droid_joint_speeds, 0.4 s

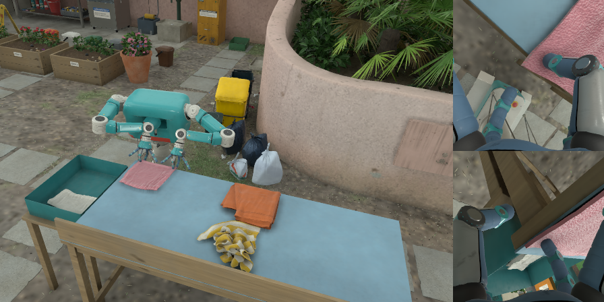R joints 96 20 -81 118 63 -99 125, 374 3 799, 47 -6 -88, 87 -12 47, 46, tips 0 -29 123, 96 0 108, 0 30 123, -96 0 108. L joints 57 68 -52 143 55 -87 -104, 402 227 800, 47 -8 -88, 87 -12 47, 44, tips 0 29 123, 96 0 108, 0 -29 123, -93 0 111. Torso joints 289. Base. Camera 2139 766 2095, -83 -10 -54, -16 99 5

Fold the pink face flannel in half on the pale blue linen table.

[0.03, 0.01, 0.03, 0.01, 0.04, -0.02, -0.01, 0.78, 0.000, 0.000, 0.000, 0.000, 0.000, 0.000, 0.000, 0.000, 0.000, 0.000, 0.000, 0.000, 0.00, -0.01, 0.08, 0.01, 0.06, -0.05, -0.02, 0.69, 0.000, -0.002, 0.000, 0.000, 0.000, 0.000, 0.000, 0.000, 0.000, 0.000, 0.000, 0.000, -0.005, 0.000, 0.000, 0.000]
